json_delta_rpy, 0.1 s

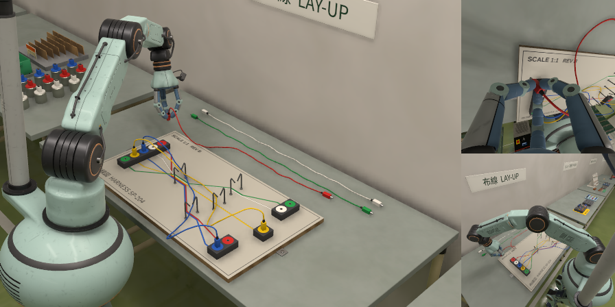R 484 297 88, -15 -31 -94, -34 -88 34, 9, tips 0 -13 144, 11 5 146, -11 6 146. Base. Camera -582 -1177 1044, 57 63 -52, 73 -68 -1

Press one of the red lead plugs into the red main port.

{"arm": {"position": {"x": -17.0, "y": -9.3, "z": 2.2}, "rotation": {"roll": -3.4, "pitch": 1.3, "yaw": -2.8}, "grip": 0.00}}
